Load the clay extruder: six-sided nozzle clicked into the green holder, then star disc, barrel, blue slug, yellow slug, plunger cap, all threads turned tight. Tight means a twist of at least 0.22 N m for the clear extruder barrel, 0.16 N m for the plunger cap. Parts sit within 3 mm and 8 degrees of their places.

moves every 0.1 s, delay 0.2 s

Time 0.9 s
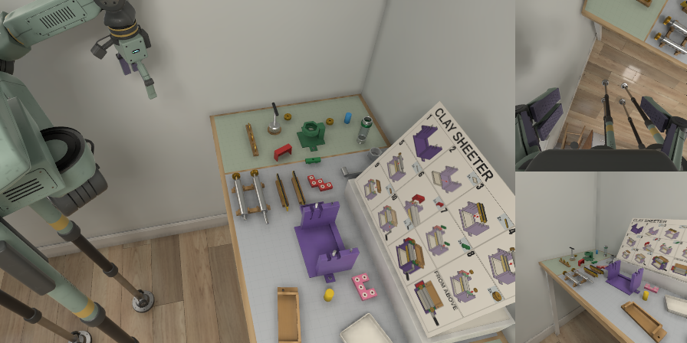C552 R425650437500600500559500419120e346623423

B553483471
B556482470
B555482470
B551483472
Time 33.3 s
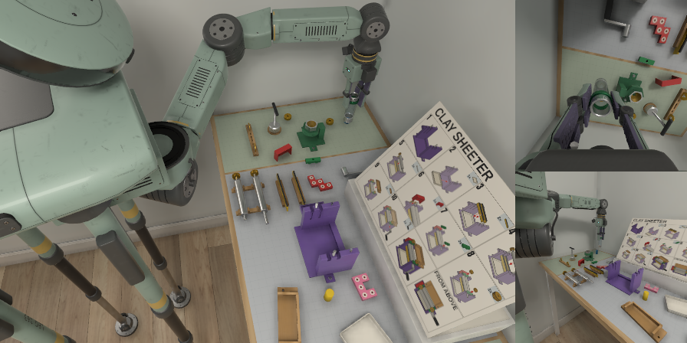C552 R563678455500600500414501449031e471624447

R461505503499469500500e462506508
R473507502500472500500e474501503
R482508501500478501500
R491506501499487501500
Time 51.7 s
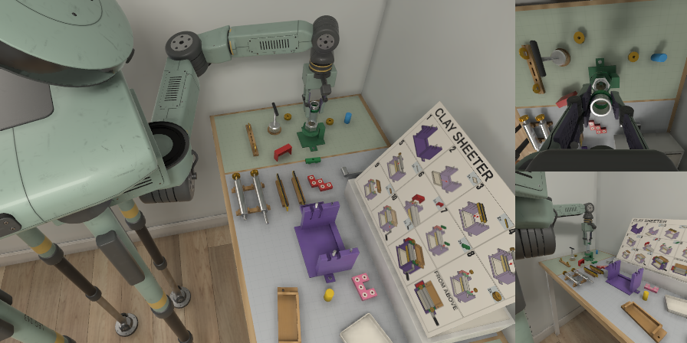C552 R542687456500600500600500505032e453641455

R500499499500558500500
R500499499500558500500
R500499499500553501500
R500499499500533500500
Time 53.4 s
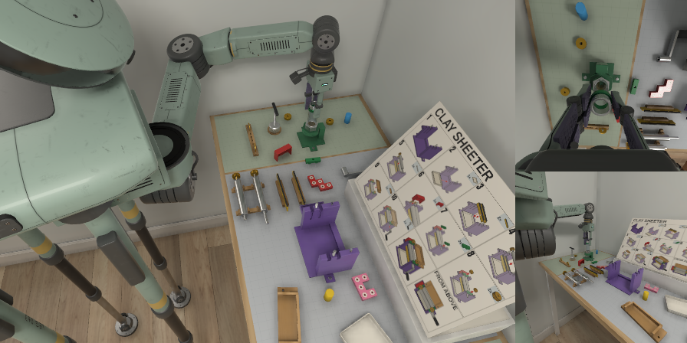C552 R542686456500600500534500406038e453642455

R499500500500447500500
R499500500500446500500
R500500500500446500500
R500500500500445500500
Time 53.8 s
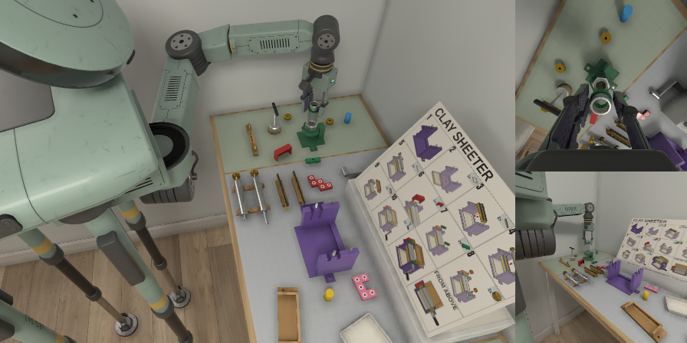C552 R542686456500600500583500444040e453639454

R500500500500446500500
R500500500500446500500
R500500500500447500500
R500500500500447500500
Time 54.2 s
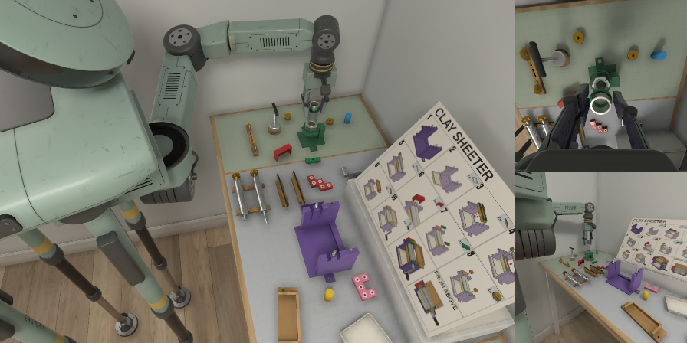C552 R542687456500600500597500522040e452635453

R500499500500445500500
R500500500500445500500
R500500500501445500500
R500500500501446500500e499496499
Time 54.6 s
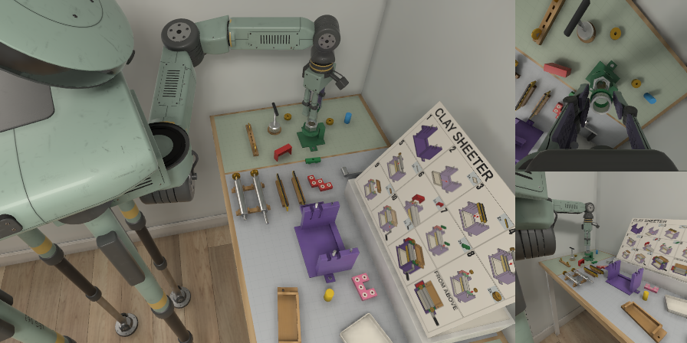C552 R542687456500600500543501590040e452629452

R500499500500446499500
R500500500500449499500e499496499
R500500500500467500500
hold
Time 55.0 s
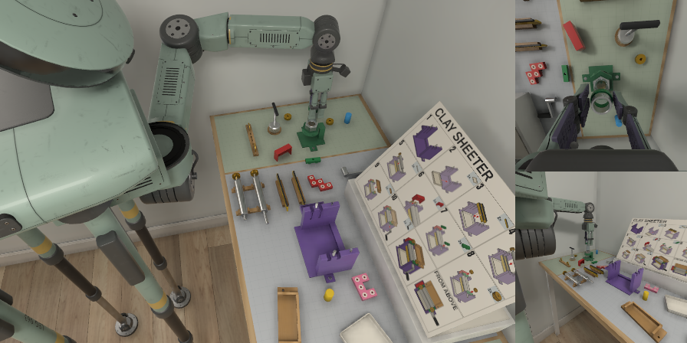C552 R542686456500600500466500594040e451627451

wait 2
R500500500500500500500
hold
R500500500500504500479
R500500500500510500500
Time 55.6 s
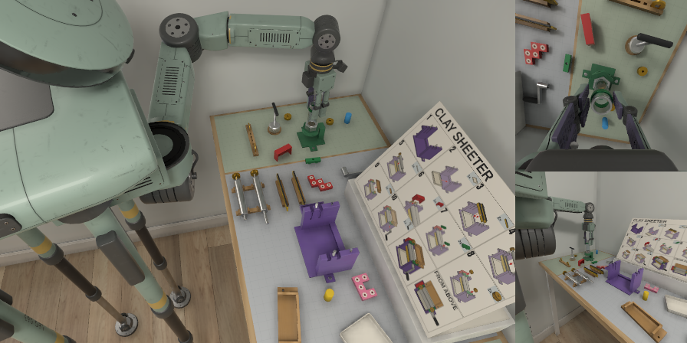C552 R542687456500600500457500590040e452626451

R500500500500522500500
R500500500500537500500
R500500500500546500500
R500500500500550500500
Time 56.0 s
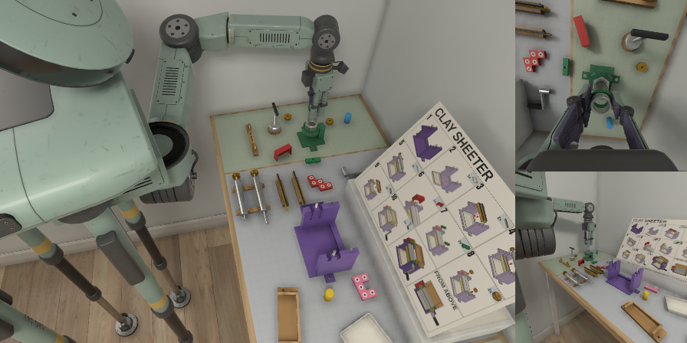C552 R542687456500600500472500596032e452627451

R500500500500549500500
R500500500500550500500
R500500500500550500500
R500500500500550500500
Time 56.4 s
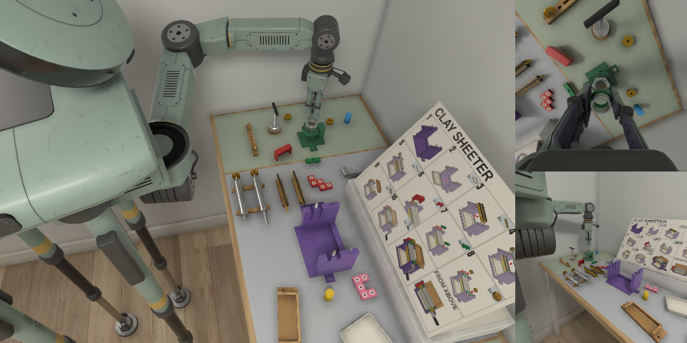C552 R542687456500600500550500587031e452633453

R500500500500549500500
R500500500500550500500
R500500500500549500500
R500500500500550500500
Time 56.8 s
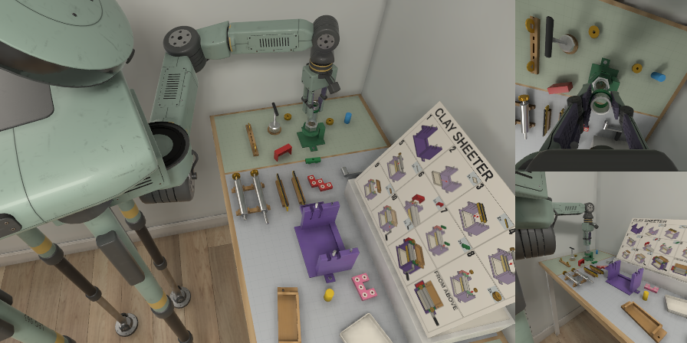C552 R542687456500600500593500538031e452637454

R500499500500549500500
R500499500500550501500
R500500500500539500500
R500500500500520500500
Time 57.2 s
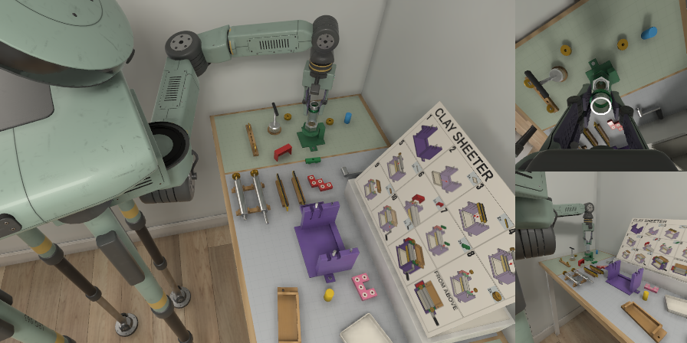C552 R542687456500600500591500458033e453641455

hold
hold
R500500500500501500514
hold
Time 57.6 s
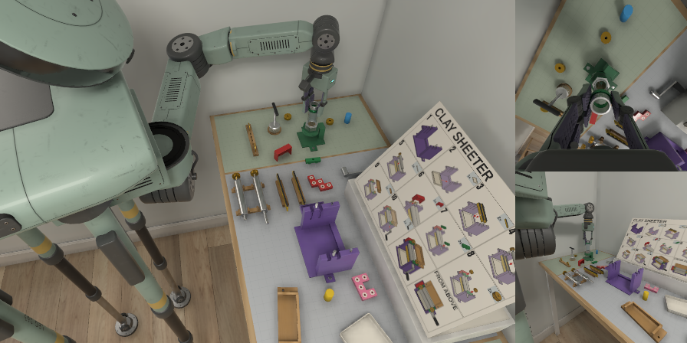C552 R542687456500600500577500436031e453642455

hold
hold
R500498500
R500486500e499481496
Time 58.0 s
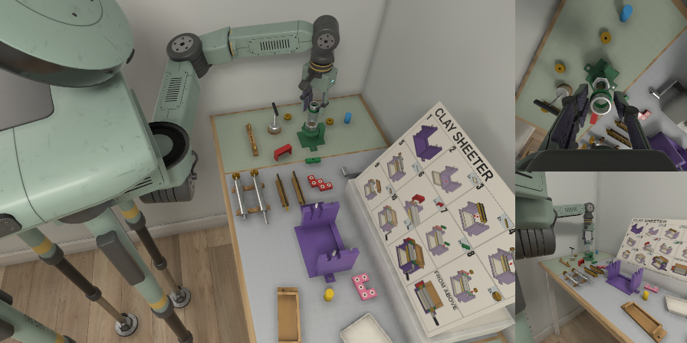C552 R542687456500600500577500436046e453642455

R501473500e501472494
R507461504e509474493
R516462508e520481493
R529488515e531493494
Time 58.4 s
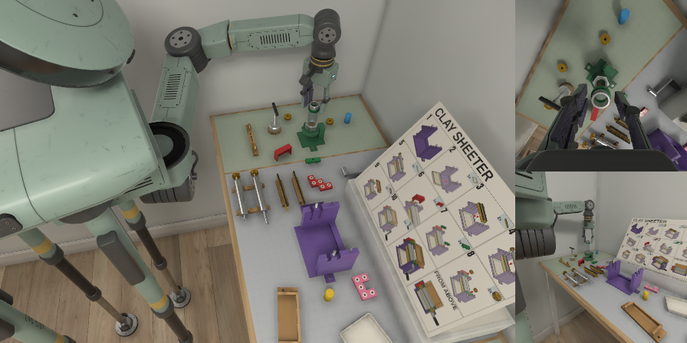C552 R542681456500600500577500436046e453635453

R538517520e537507496
R541534522e539519497
R539539521
R538541520
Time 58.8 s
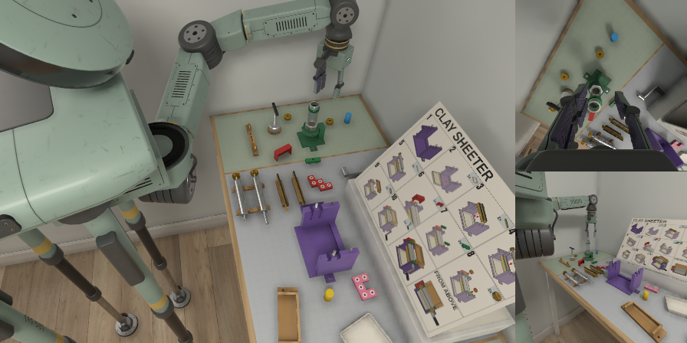C552 R555677463500600499576500436046e470634451

R536541520
R530536517
R522529512
R515522508
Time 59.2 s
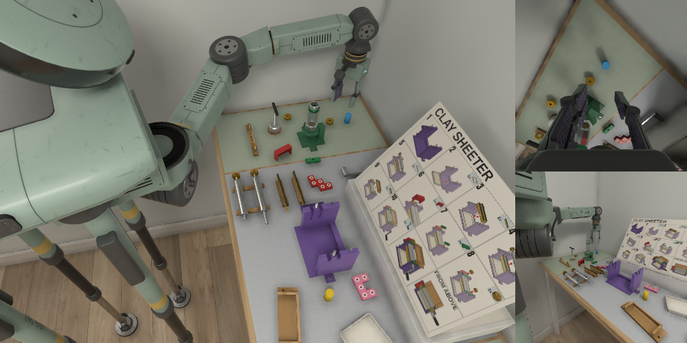C552 R571693472499600499577500436046e487643447

R509517505
R504510502
hold
hold
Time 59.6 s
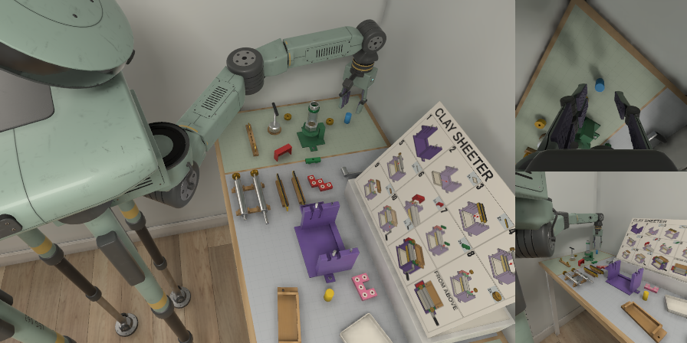C552 R576701475500600499577500436046e492647446

hold
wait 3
R500501500
hold
hold
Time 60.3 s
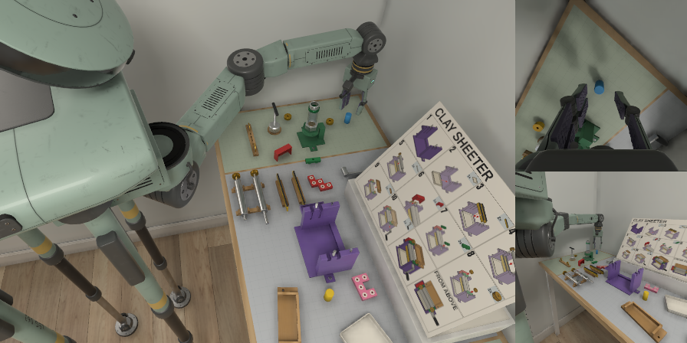C552 R577702475500600500577500436046e491647446

hold
R499509501
R498518502
R498520502
